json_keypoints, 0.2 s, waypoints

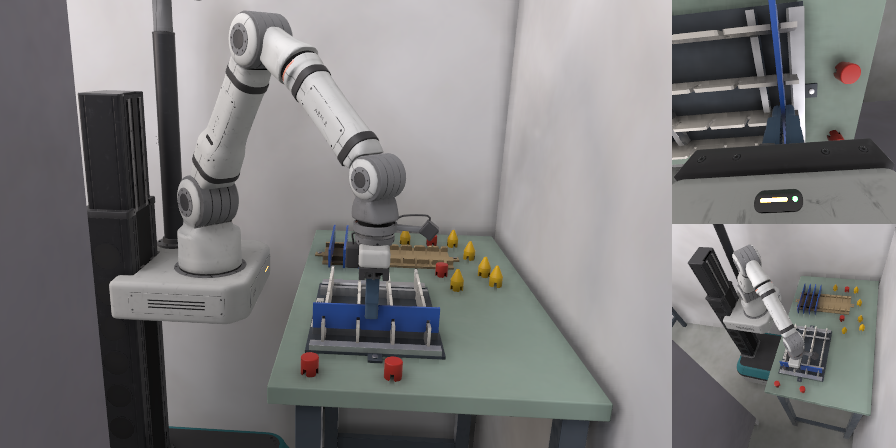R 436 -366 67, 0 0 -100, 1 -100 0, 4. Camera 423 -1237 458, -6 96 -27, 100 6 2
{"arm": {"points": [435.7, -365.7, 187.4, 435.6, -353.5, 67.5, 435.9, -377.5, 67.4]}}

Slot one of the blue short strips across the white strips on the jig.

{"arm": {"points": [435.6, -365.6, 168.2, 435.7, -355.3, 48.2, 436.0, -375.8, 48.2]}}
